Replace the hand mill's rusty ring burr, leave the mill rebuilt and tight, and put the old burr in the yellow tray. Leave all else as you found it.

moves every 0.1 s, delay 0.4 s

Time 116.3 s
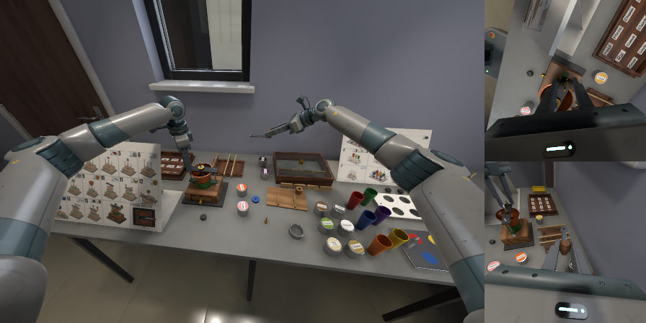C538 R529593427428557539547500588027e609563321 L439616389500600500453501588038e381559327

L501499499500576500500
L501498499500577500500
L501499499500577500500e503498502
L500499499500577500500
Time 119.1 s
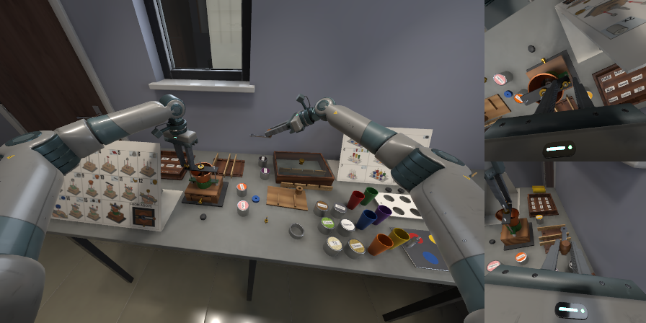C538 R530592427428557539547500588027e609563321 L439615389500600500412500547038e381555327

hold
L500498498500500500462
hold
hold
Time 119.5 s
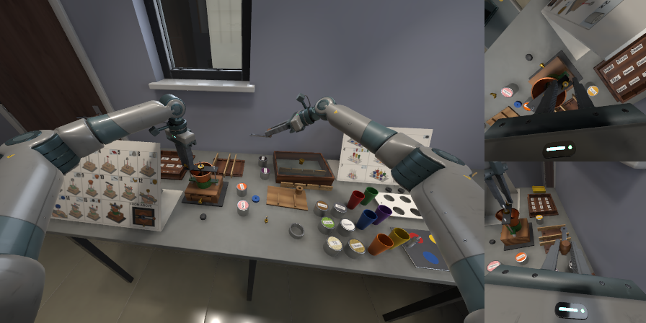C538 R529592427428557539547500588027e609562321 L439615389500600500420500560038e381555327

hold
L501499498500499500500
L501499498500483500500
L501499498500460500500
L501499499501440500500
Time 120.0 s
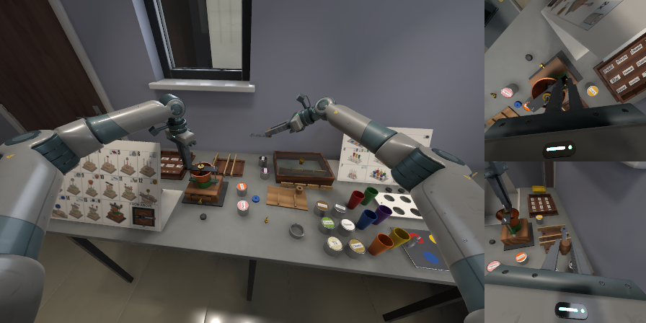C538 R529592427428557539547500588027e610562321 L439615389500600500420500560013e381554327

L501499499501429500500e503502502
L501499499501425500500
L501499499500424500500
L501499499500423500500e503500502
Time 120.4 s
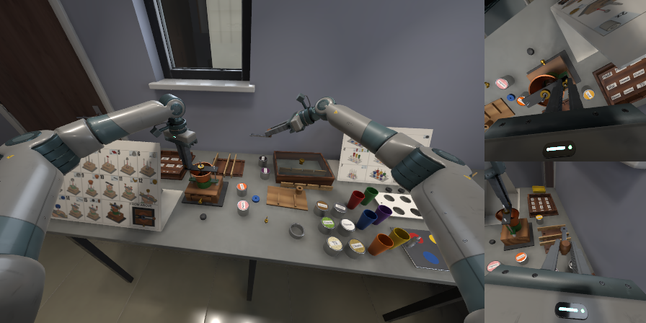C538 R529592427428557539547500588027e610562321 L439615389500600500408500538013e381555327

L500499499500423500500
L500499498500423501500
L500499498500424501500
L500499498500424501500e503500502
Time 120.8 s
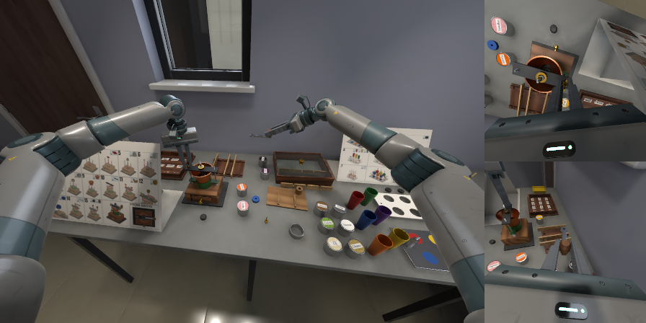C538 R530593427428557539547500588027e610563321 L439615389500600500409500458013e381556327

L500499498500423500500
L500499498500423500500
L500499498500423500500
L500499498500424500500e504500503
